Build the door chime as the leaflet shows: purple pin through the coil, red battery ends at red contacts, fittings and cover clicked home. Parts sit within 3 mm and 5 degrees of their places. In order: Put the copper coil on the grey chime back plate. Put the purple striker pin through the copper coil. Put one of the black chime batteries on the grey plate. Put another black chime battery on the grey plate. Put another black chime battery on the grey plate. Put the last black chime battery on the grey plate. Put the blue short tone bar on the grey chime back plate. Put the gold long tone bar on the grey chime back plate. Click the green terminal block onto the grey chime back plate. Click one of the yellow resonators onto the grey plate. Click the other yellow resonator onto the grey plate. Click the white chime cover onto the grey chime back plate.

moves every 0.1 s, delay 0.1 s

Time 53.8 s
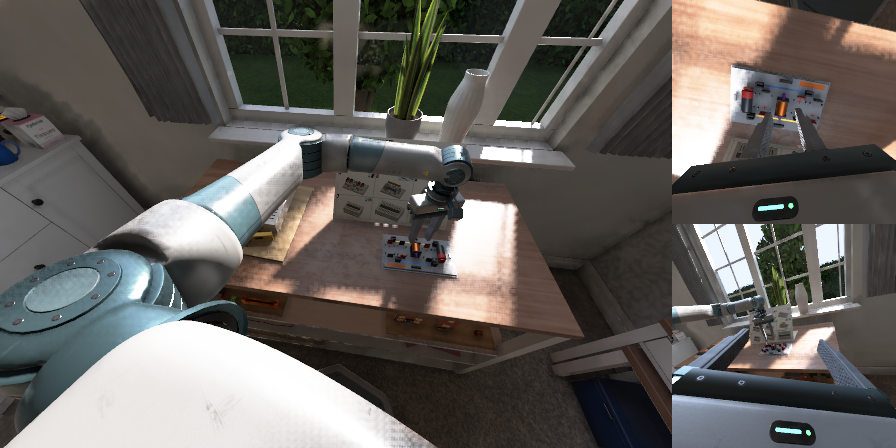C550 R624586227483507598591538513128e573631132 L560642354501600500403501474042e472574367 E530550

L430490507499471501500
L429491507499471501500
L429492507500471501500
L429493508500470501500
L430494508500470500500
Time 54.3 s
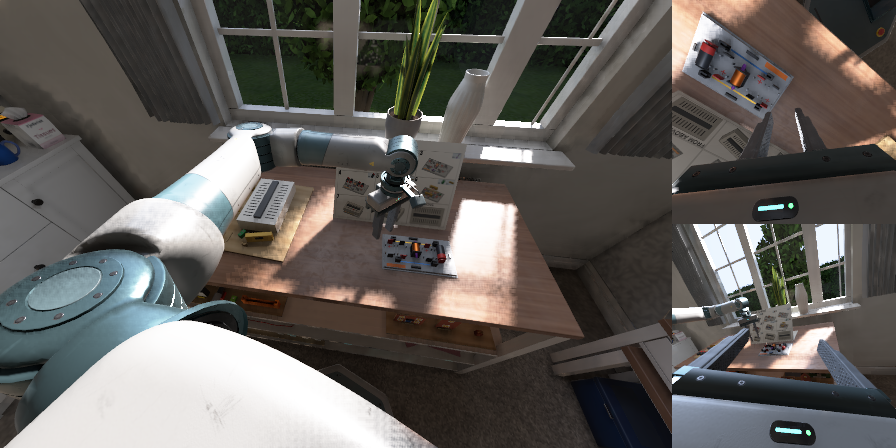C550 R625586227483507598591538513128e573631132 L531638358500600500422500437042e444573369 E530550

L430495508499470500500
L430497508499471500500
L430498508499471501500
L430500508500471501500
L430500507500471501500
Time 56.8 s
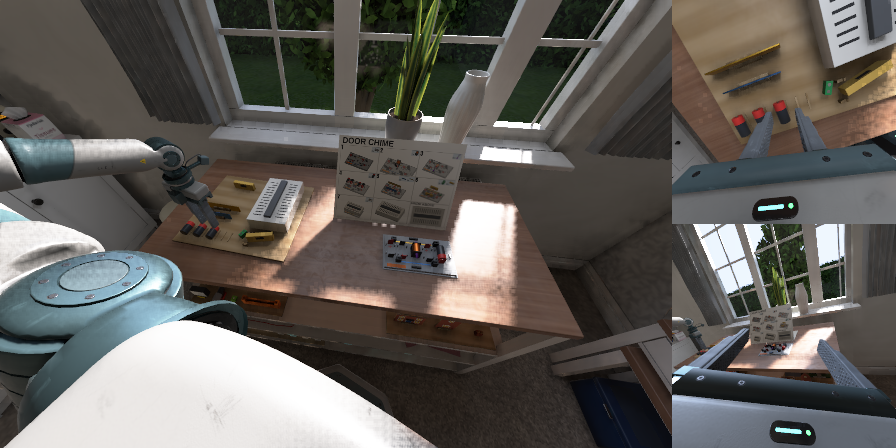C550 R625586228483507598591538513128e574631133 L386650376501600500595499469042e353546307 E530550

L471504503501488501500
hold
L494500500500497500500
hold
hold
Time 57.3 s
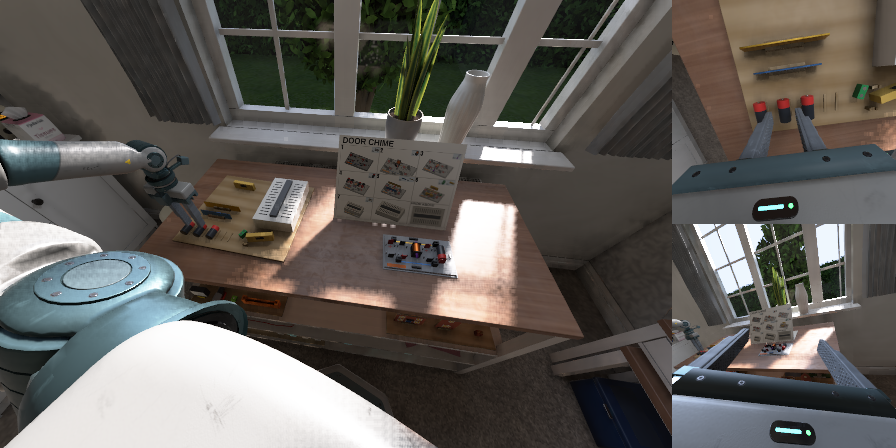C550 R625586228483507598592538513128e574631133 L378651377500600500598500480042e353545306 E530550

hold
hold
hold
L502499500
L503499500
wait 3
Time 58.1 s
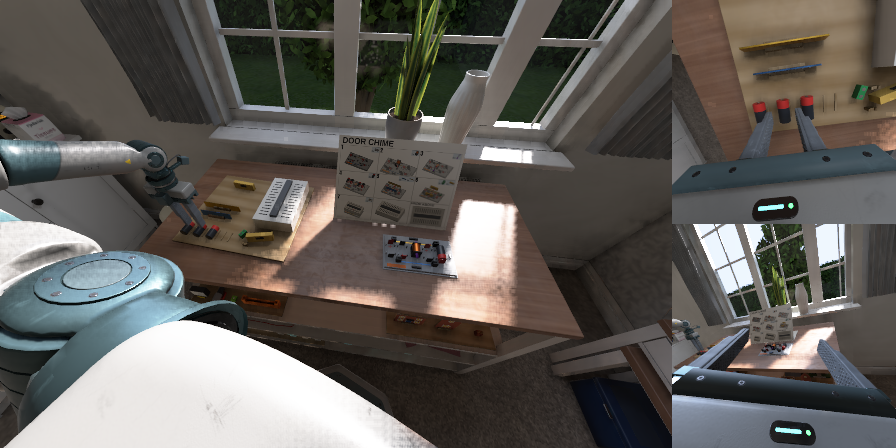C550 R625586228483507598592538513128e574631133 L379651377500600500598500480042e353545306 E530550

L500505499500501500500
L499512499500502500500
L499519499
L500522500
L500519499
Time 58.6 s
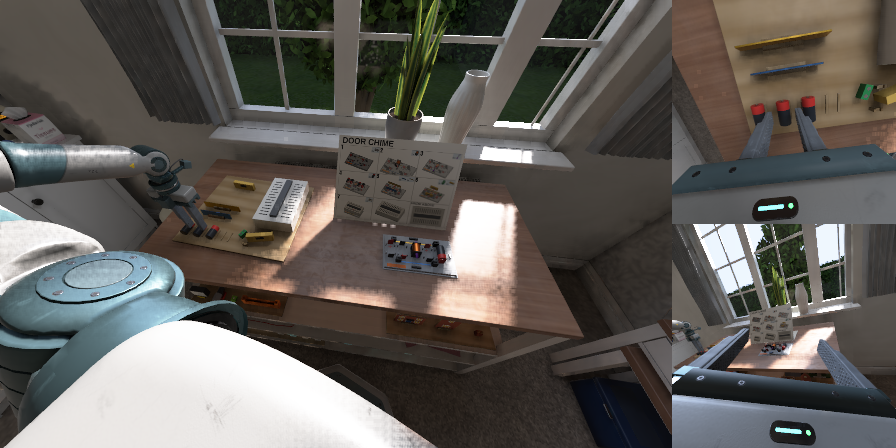C550 R625586228483507598592538513128e574631133 L379656377500600500598499478042e354546308 E530550

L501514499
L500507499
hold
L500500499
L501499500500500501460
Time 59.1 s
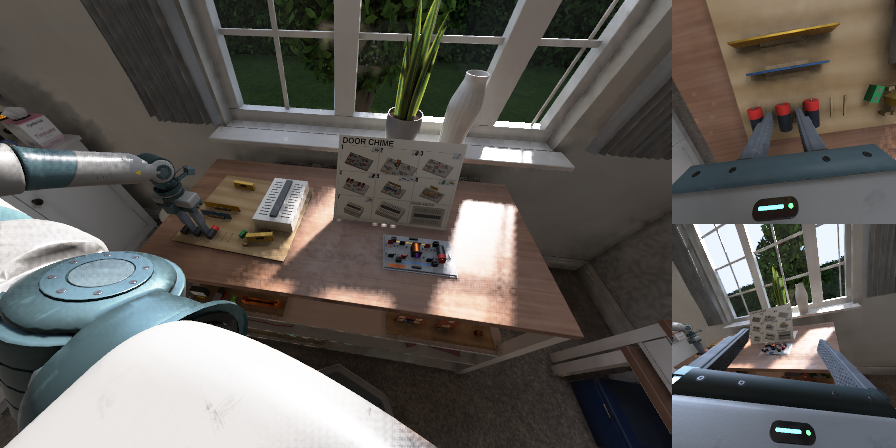C550 R625586228483507598592538513128e574631133 L378660377500600500598500478042e354547310 E530550

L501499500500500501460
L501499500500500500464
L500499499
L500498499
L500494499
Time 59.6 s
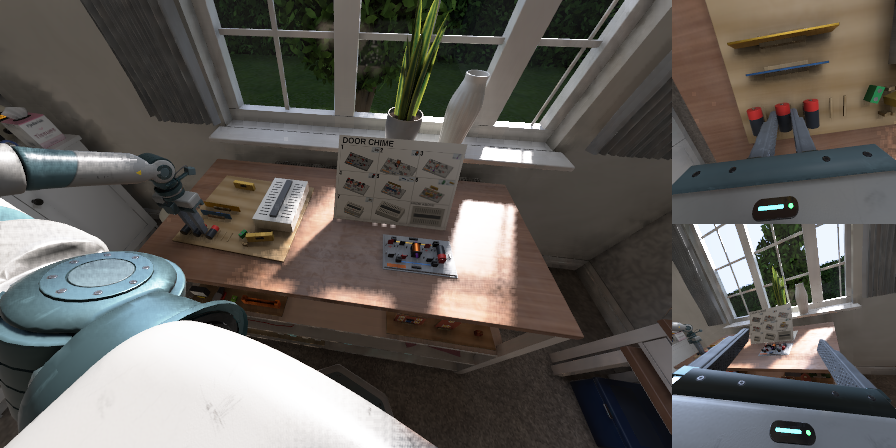C550 R625586228483507598592538513128e574631133 L379660377500600500598500478025e354548310 E530550

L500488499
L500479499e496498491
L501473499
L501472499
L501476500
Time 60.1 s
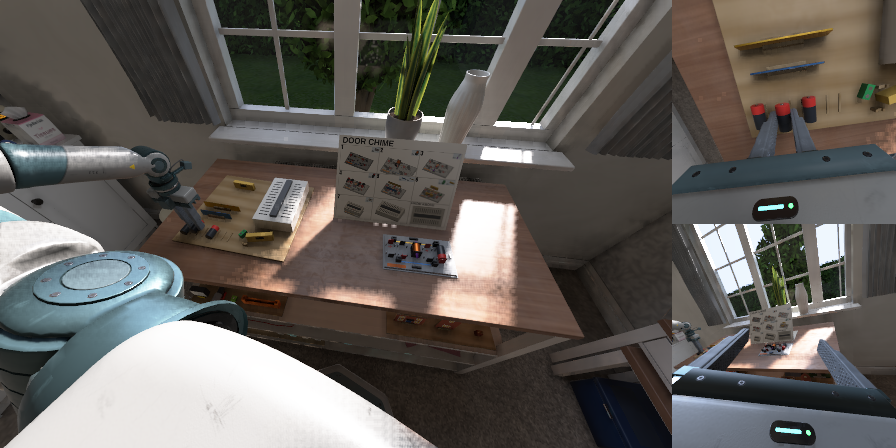C550 R625586228483507598592538513128e574631133 L379653377500600500598500478025e353546306 E530550

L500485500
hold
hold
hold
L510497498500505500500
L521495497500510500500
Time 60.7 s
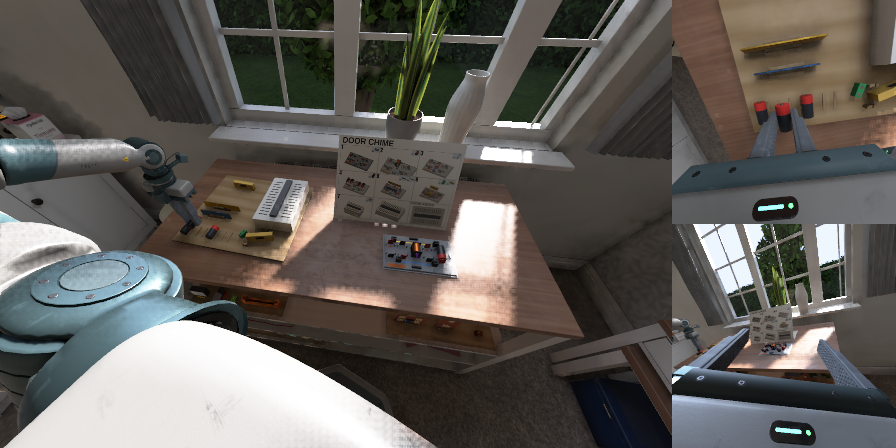C550 R625586228483507598592538513128e574631133 L378649377500600500598500478025e352545305 E530550

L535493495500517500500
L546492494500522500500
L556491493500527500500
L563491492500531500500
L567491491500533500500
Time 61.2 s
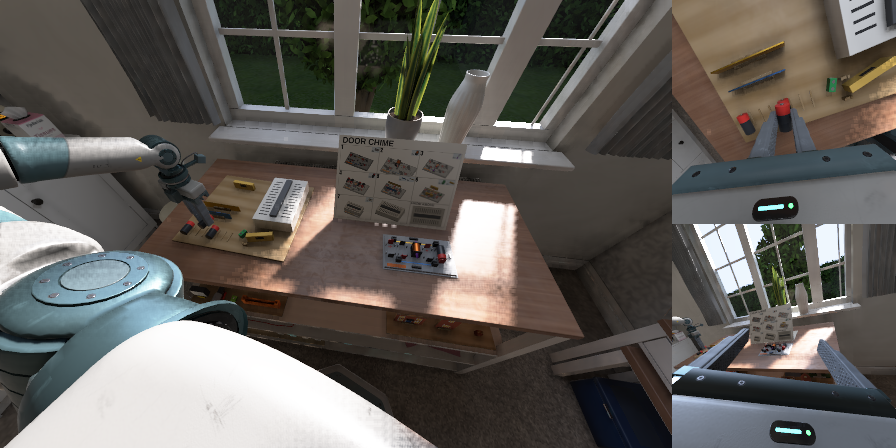C550 R625586228483507598592538513128e574631133 L395647375500600500587500451025e354547310 E530550

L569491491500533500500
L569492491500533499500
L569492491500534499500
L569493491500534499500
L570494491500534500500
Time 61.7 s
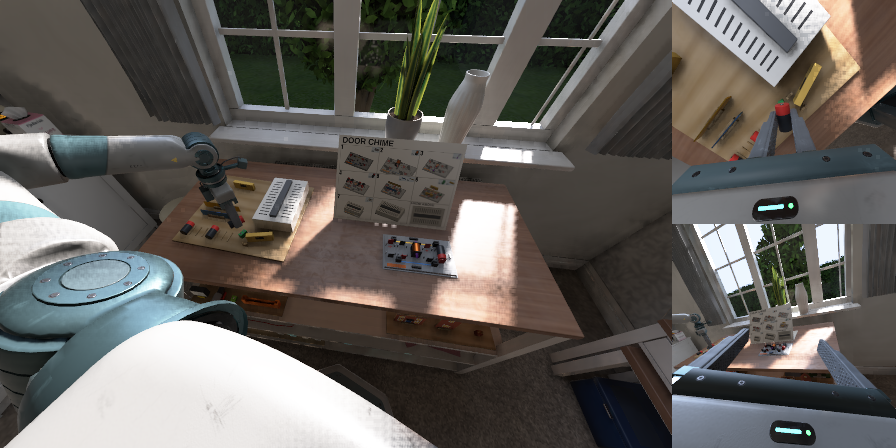C550 R625586228483507598591538513128e574631133 L424644372500600500554500416025e361554322 E530550

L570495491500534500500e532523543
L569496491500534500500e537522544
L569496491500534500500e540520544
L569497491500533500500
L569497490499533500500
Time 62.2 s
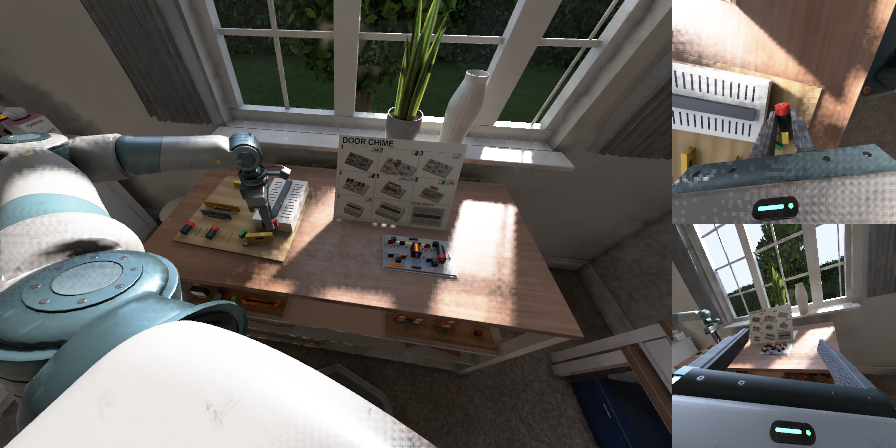C550 R625586228483507598591538513128e574631133 L456642368500600500502500400025e377564341 E530550

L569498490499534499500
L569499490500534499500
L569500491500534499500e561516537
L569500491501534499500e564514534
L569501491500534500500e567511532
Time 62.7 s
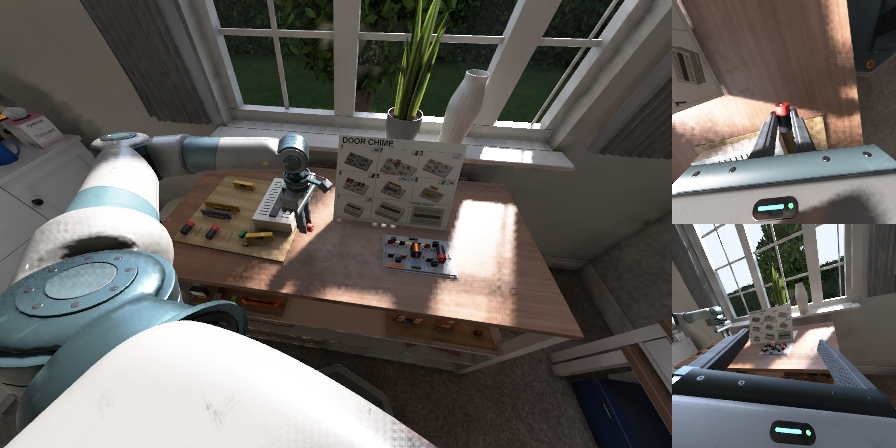C550 R625586228483507598591538513128e573631133 L482642364500600499458499409025e401572357 E530550

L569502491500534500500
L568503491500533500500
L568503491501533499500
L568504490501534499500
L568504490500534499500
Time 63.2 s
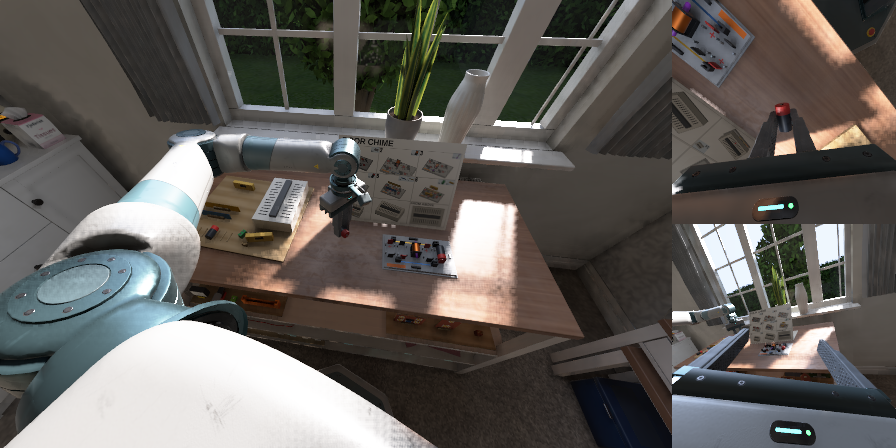C550 R625586227483507598591538513128e573631132 L514644360500600500417499444025e430576367 E530550

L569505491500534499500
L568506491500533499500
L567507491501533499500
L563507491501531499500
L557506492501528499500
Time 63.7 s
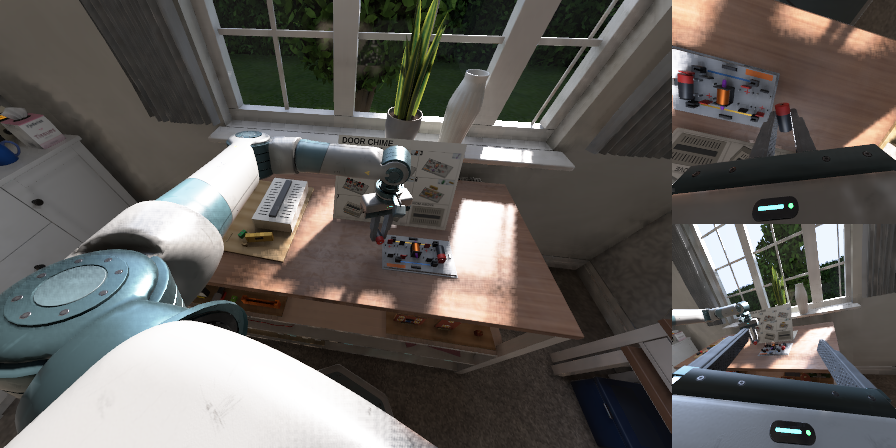C550 R625586227483507598591538513128e573631132 L540646357499600499401499485025e459578368 E530550

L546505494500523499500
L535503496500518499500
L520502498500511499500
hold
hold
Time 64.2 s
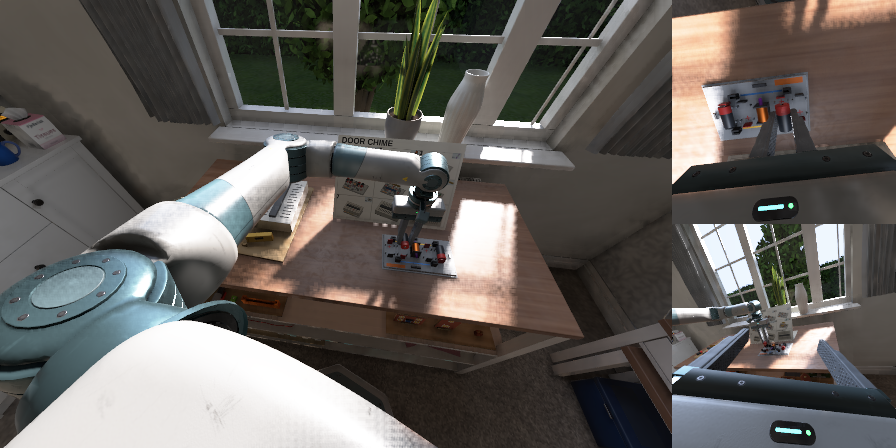C550 R624586227483507598591538513128e573631133 L556649355500600499401500514025e472578366 E530550

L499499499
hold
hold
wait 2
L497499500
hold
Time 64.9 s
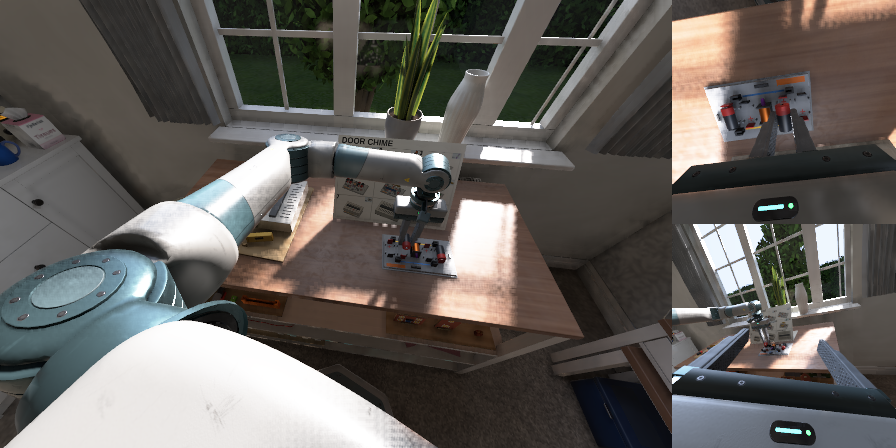C550 R624586227483507598591538513128e573631133 L556649355500600499401500514025e472578366 E530550

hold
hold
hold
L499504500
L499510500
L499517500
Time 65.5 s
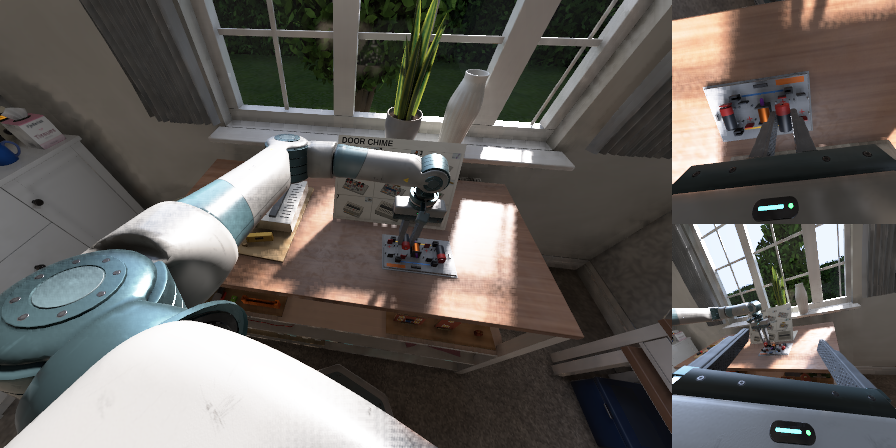C550 R624586227483507598591538513128e573631133 L556651355500600499401500514025e472579366 E530550

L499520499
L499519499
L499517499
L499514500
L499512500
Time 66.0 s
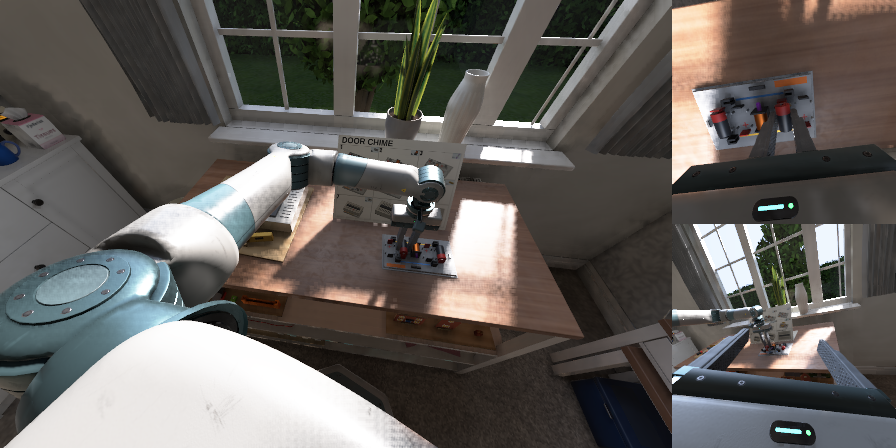C550 R624586227483507598591538513128e573631133 L556659355500600499401500514025e472583365 E530550

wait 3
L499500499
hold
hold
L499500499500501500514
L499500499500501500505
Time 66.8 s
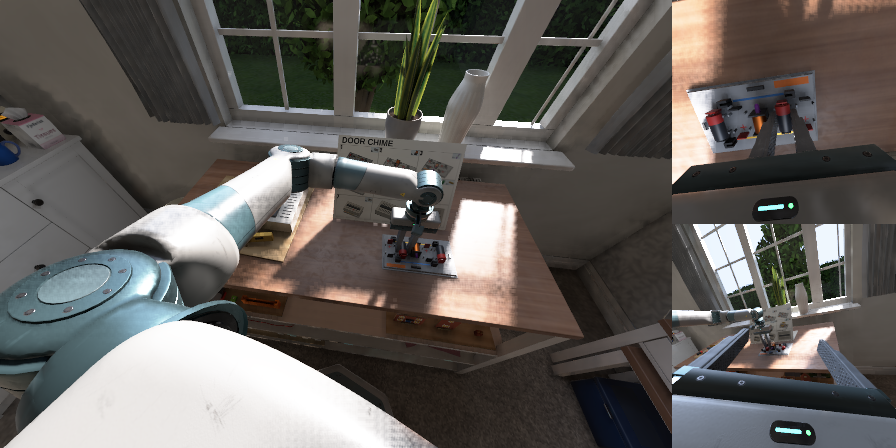C550 R624586227483507598591538513128e573631133 L556660355500600500401500514025e472584365 E530550

hold
hold
hold
hold
L498495500
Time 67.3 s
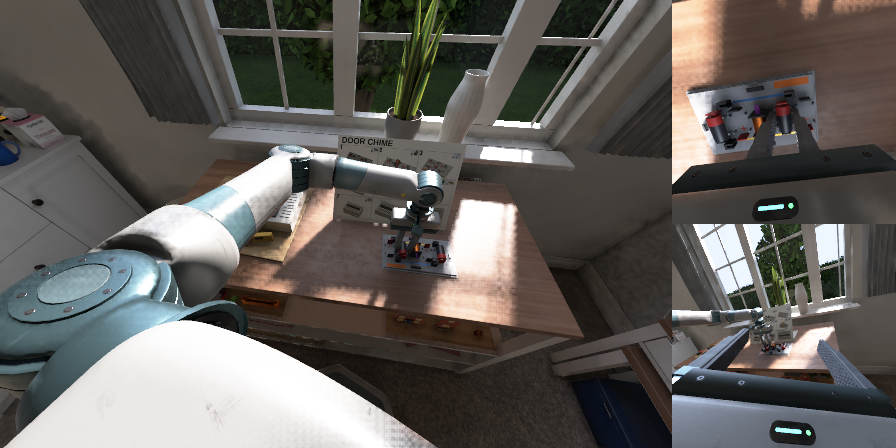C550 R624586227483507598591538513128e573631133 L556660355500600500401500515030e472584364 E530550

L498488500
L498476501500499500500
L495464501500498500500
L484460502501493499500
L466465504502485499500
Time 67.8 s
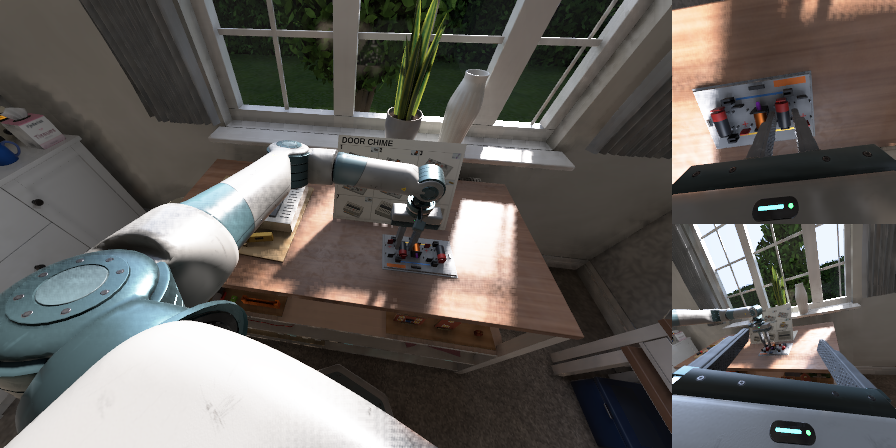C550 R624586227483507598591538513128e573631133 L556652355500600500401500513030e470579366 E530550

L448475506503477499500
L436482507503471499500
L431487508503469498512
L430489508503468498500
L429490508503468498500
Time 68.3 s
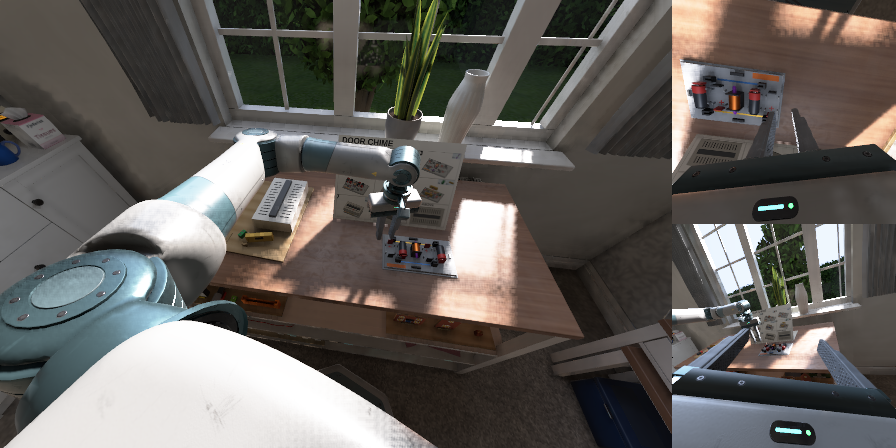C550 R625586227483507598591538513128e573631133 L531643358502600505404503473042e445576369 E530550

L429490508503468498500
L429490508503468497500
L429491508503468497500e428491483
L430492509503468496500e426489478
L429494508503468496500e427488473
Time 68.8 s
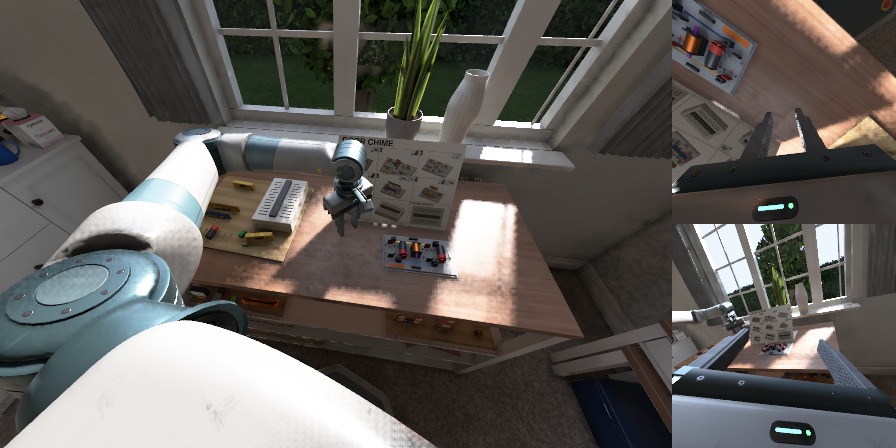C550 R625586227483507598591538513128e573631133 L504639362503599511423509436042e415573363 E530550

L429496508503468495500e429486468
L429497508503468495500
L429498508503468494500
L430499508503468494500
L430501508503468494500
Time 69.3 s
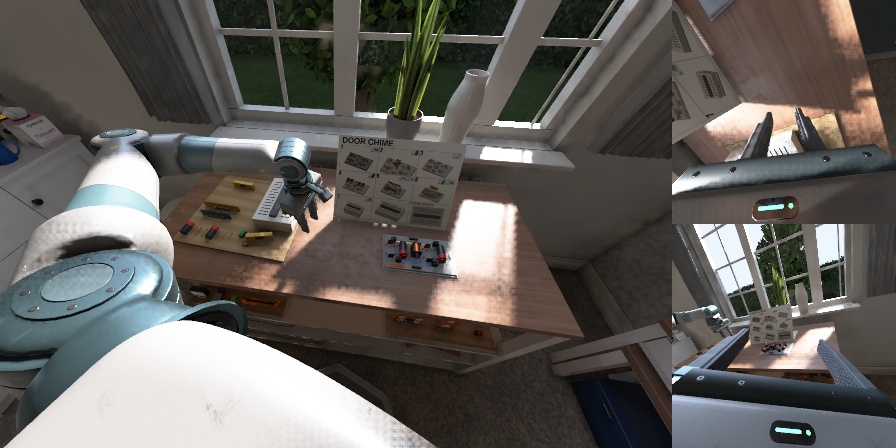C550 R625586228483507598591538513128e574631133 L472638366505598518466518408042e384567347 E530550

L430502508503468493500
L430503508503469493500
L429504508503469492500
L429504508502469492500
L429505508502469492500
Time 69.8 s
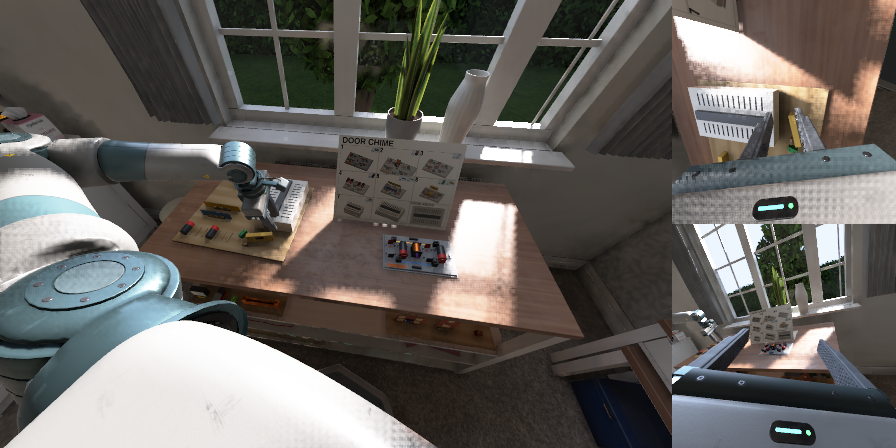C550 R625586228483507598591538513128e574631133 L445639370506597523509523403042e362555324 E530550

L430505508502469491500
L430506509503469491500e475471448
L430507508503469490500e479477449
L430507508503469490500
L430508508502469490500
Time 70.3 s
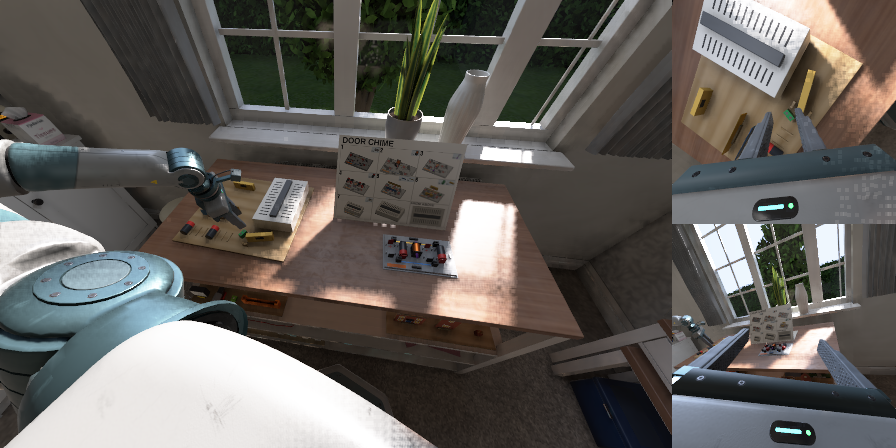C550 R625586228483507598591538513128e574631133 L416642374507595529553521418042e351543302 E530550

L430508508502469489500
L430509509502470489500
L430510508502470489500
L433509508502471489500e495497479
L438509507502473490500
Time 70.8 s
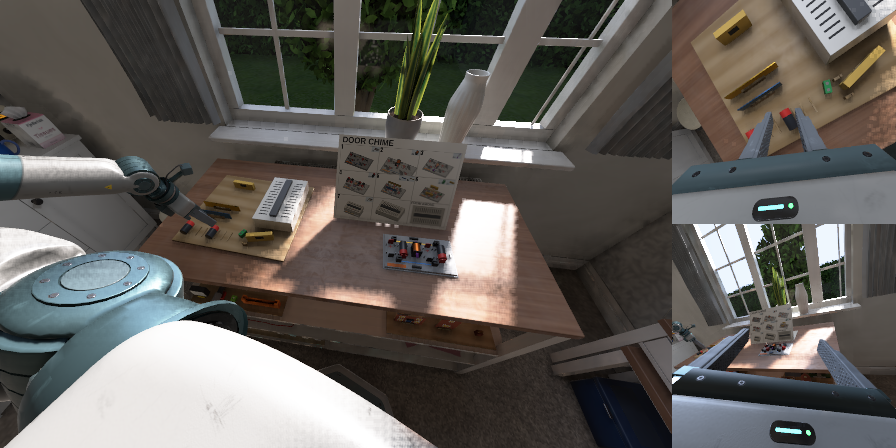C550 R625585228483507598591538513128e574630133 L384647378508593535588509454042e348538290 E530550

L447507507502477491500
L457506505502482493500
L470504503501488495500
L484502501
L494500501500497499500
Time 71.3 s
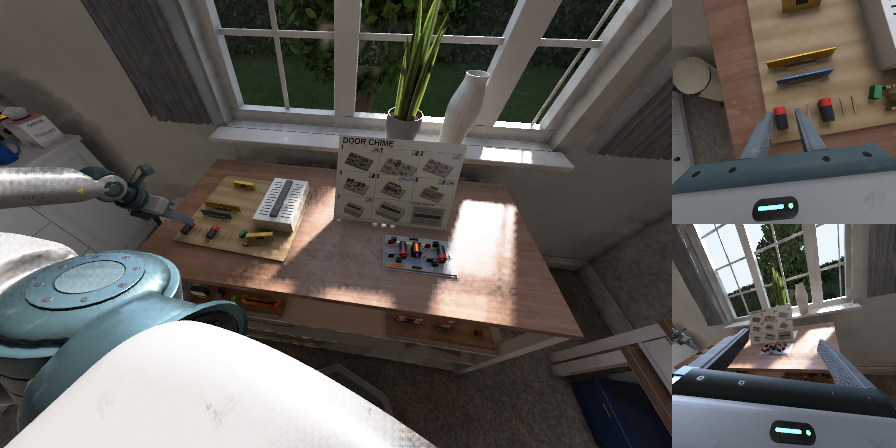C550 R625586228483507598592538513128e574631133 L367650380509592539597500477042e347539286 E530550

hold
hold
hold
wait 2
L503499500
hold
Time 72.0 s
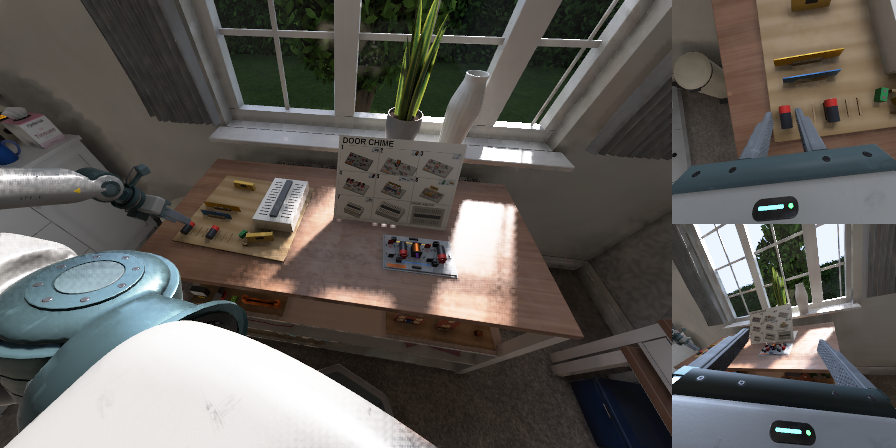C550 R625586228483507598592538513128e574631133 L366650380509592539598500478042e347539286 E530550

hold
hold
L501505500500498500500
L500511500500497500500
L500519499500497500500
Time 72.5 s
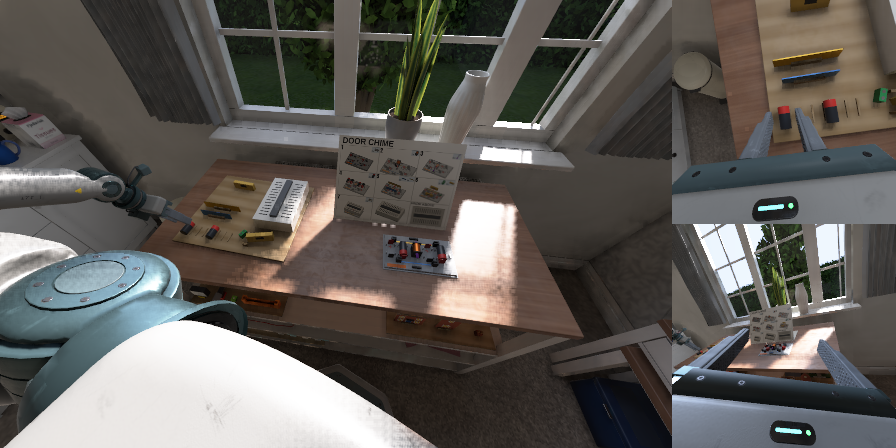C550 R625586228483507598592538513128e574631133 L367651381509592539598500479042e347539288 E530550

L499523499
L500521499
L501516500
L501508500
hold
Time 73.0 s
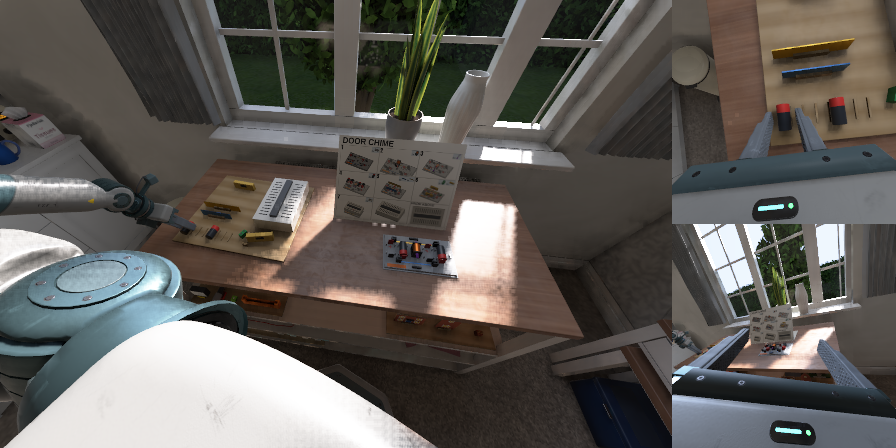C550 R625586228483507598592538513128e574631133 L367659380508592539598499481042e348541292 E530550

L500500499
L500499500500500501460
L500499500500500501460
L501499500500500500460
hold
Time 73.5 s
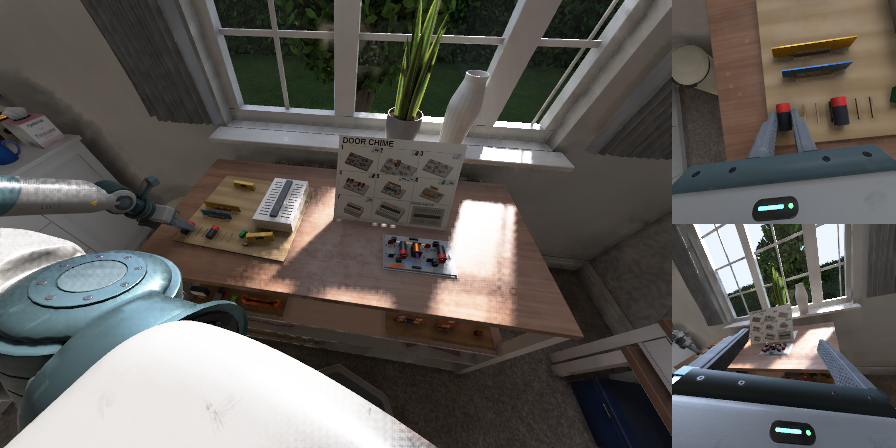C550 R625586228483507598592538513128e574631133 L367660380507592539598500481025e348541292 E530550

hold
L500494499e499501496
L500488499e498499491
L501479500
L501473500
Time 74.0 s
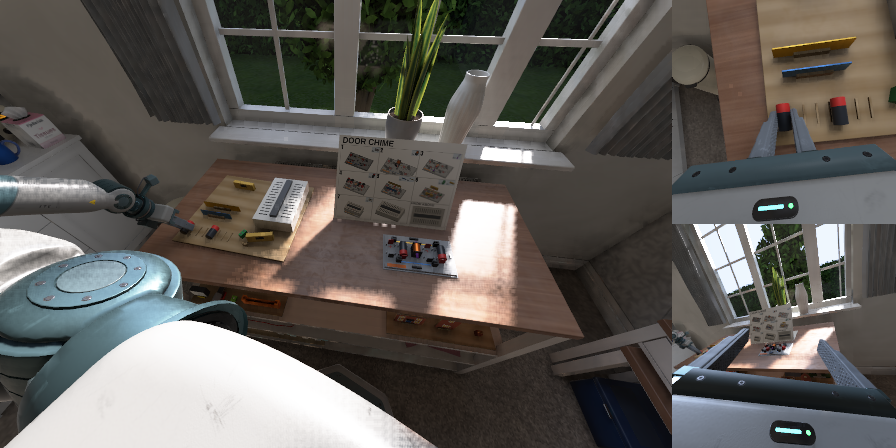C550 R625586228483507598592538513128e574631133 L367657380508592539598500481024e348541290 E530550

L501472499
L501477499
L500485499
L501492500
hold
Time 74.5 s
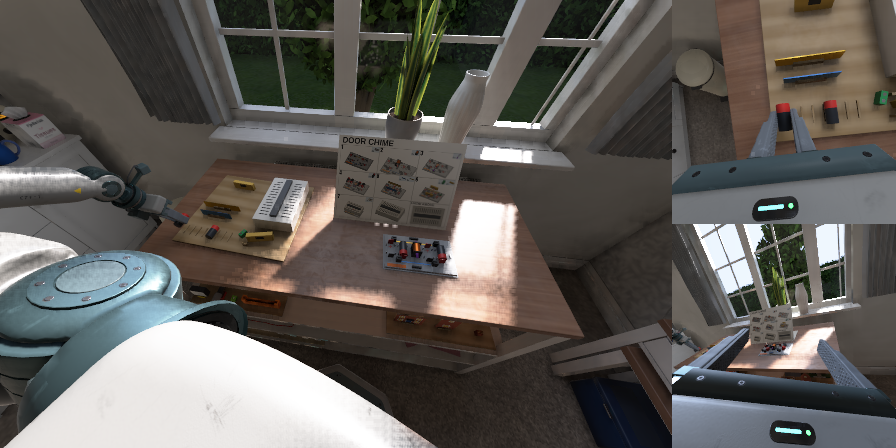C550 R625586228483507598592538513128e574631133 L367648380508592539598500481024e347538286 E530550

hold
hold
L510497498
L520496497
L535494495e500500501
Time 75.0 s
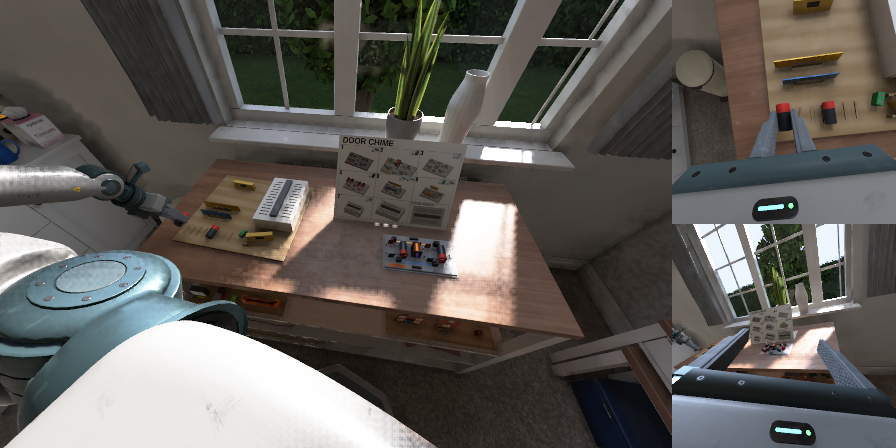C550 R625586228483507598592538513128e574631133 L369648380508592539598500481024e347537286 E530550

L546492494e500504503
L558491493500499500500e500507506
L565490492
L569491492
L570491492
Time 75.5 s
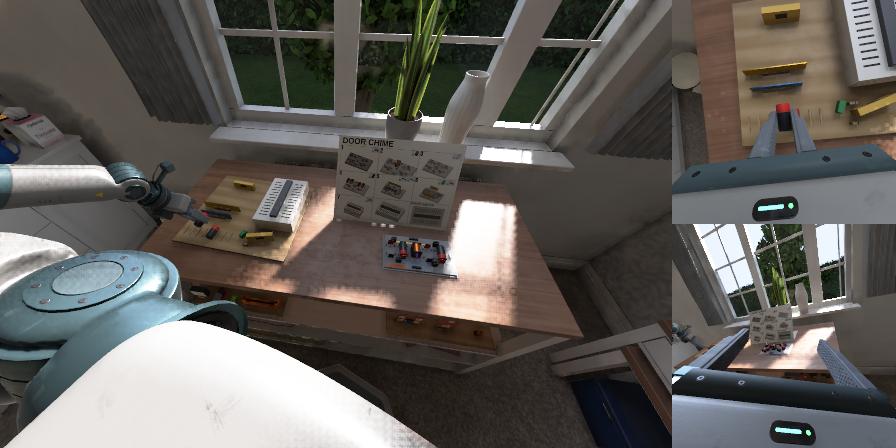C550 R625586228483507598592538513128e574631133 L395645377507592539598500482024e348541290 E530550

L570492491
L570493491
L570493491
L570494491500499500500
L570495490
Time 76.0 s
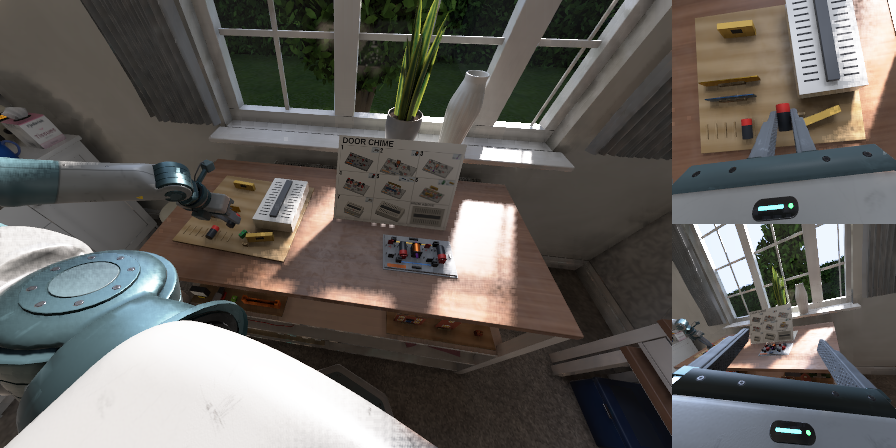C550 R625586228483507598592538513128e574631133 L424642373507592539599500483024e352547304 E530550

L570496491
L571496491
L570497491
L570498491
L570499490e553526563
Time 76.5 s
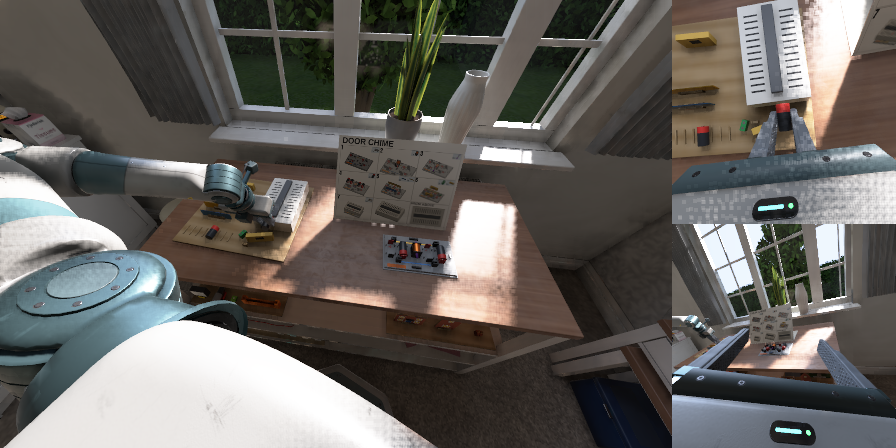C550 R625586228483507598591538513128e574631133 L451641370506592539599500483024e366559329 E530550

L570499490
L570499491501499500500
L570500490
L570501490
L570502490e577522543
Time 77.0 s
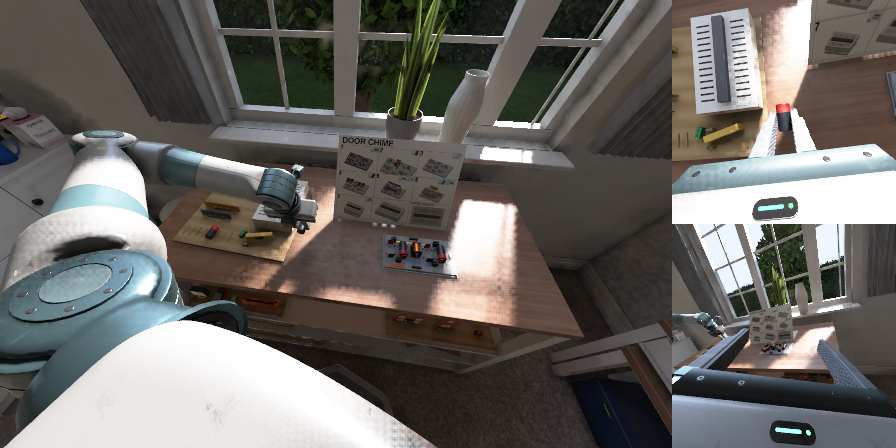C550 R625586228483507598591538513128e574631133 L480642366506592539599500484024e394570353 E530550

L570503490e579519537
L569503490e580516531
L569504490e580516524
L569505490500499499500e579515518
L569505490
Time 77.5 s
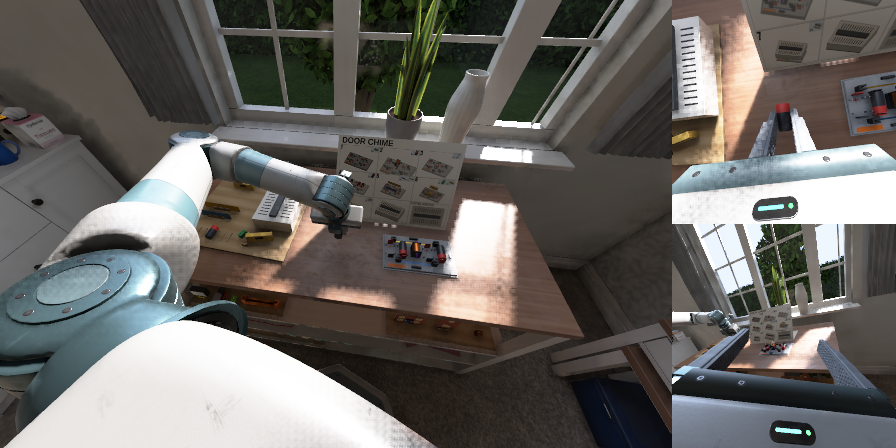C550 R625586228483507598591538513128e573631133 L509644362505592539599501485024e427577366 E530550

L569506490
L568507491
L564507491
L558507492e560508496
L547505493e549504495
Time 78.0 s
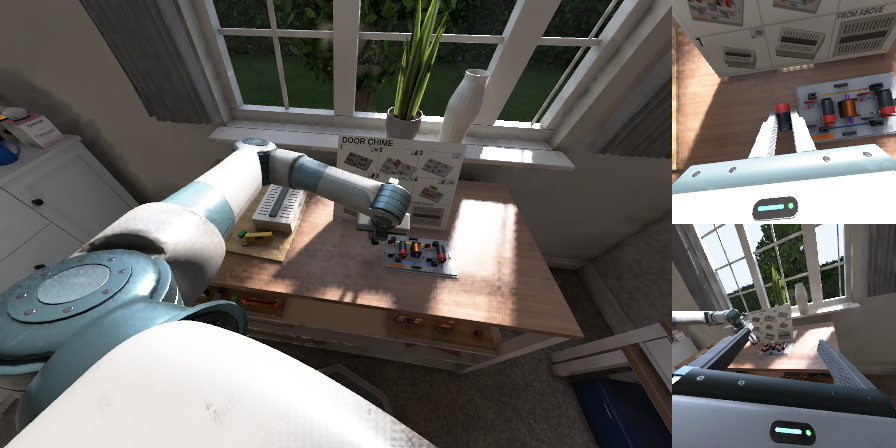C550 R625586227483507598591538513128e573631132 L537647358505592539599500486024e457583367 E530550

L535504494
L520502496
L509501498
hold
hold
